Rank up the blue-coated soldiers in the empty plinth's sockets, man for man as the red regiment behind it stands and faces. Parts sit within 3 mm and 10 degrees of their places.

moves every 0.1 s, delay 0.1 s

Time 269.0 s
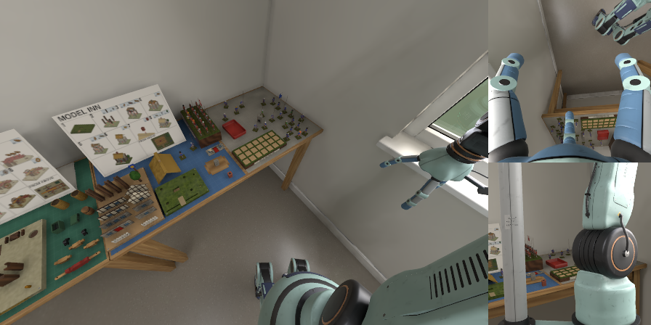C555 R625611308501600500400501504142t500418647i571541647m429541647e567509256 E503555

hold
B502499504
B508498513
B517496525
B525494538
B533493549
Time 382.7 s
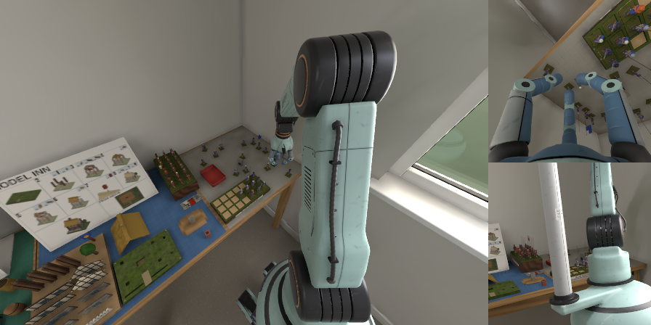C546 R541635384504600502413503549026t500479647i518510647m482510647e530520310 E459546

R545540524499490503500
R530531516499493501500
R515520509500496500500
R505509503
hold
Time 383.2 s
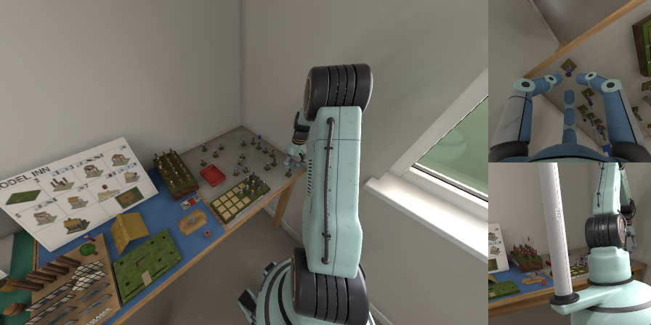C546 R558651393500600500407500537026t500479647i518510647m482510647e541533327 E459546

hold
hold
R499506501t500497500i504502500m497502500
R499513502500499500500
R500522501
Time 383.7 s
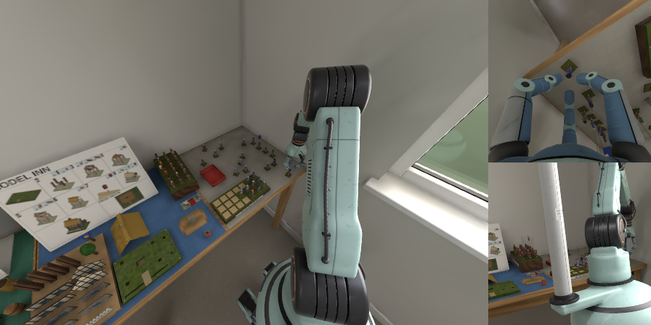C546 R558653393500600500407500536028t500477647i519511647m481511647e541534328 E459546

R500528500
R500525500
R500516500
R500507500
hold
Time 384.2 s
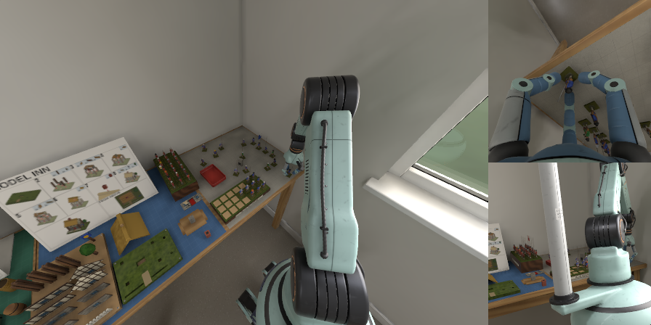C546 R558665393500600500407500536033t500476647i521512647m479512647e542540334 E459546

hold
Rt500505500i496498500m505497500
hold
Rt500505500i496498500
Rt500505500i495498500m505497500
Rt500505500i496498500m505497500
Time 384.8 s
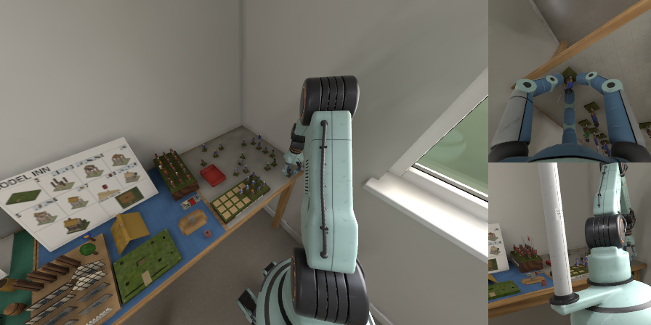C546 R558665393500600500407500536022t500481647i517510647m484509647e542540334 E459546

Rt500505500i496497500m505497500
Rt500505500i496497500m505497500
Rt500505500i496497500m505497500
Rt500505500i495498500m506497500
Rt500501499i498499499m503499498
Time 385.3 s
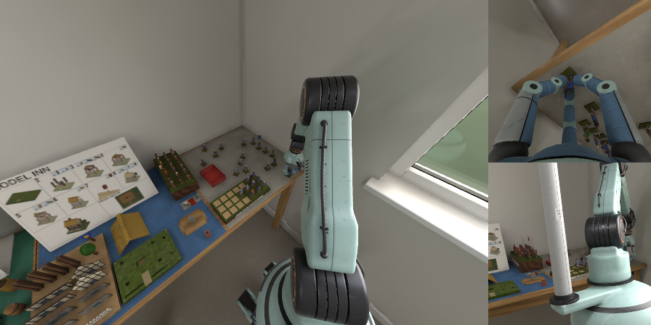C546 R558665393500600500407500536010t500488647i513507647m490506648e542540334 E459546

Rt500504497i493496496m507496495
Rt500506496i491494494m509495494
Ri492495495m508495495
R500498500t500507497i494495496m505496497
R500495500i496495497
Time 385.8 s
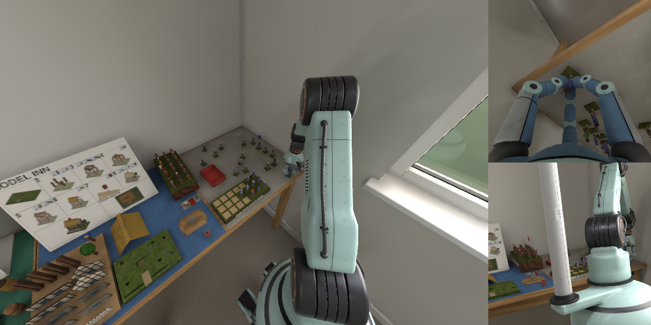C546 R558665393500600500407500536005t500488646i509506645m493505646e542540334 E459546

R500492500m504495497
R500491500t500506497
R500494500
hold
hold
